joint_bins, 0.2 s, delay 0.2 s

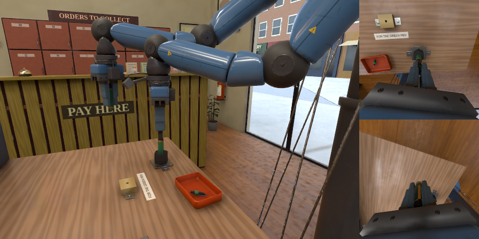R joints -6 46 54 0 -100 -129, 683 -151 186, 0 0 -100, -71 -71 0, 18. L joints -31 26 78 0 -104 -145, 516 -51 126, 0 0 -100, 7 -100 0, 10. Torso joints 831. Base. Camera 501 550 309, -7 -96 -26, -100 8 -1

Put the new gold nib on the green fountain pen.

128 128 127 128 128 128 0 128 128 128 128 128 123 73 128 128 128 128
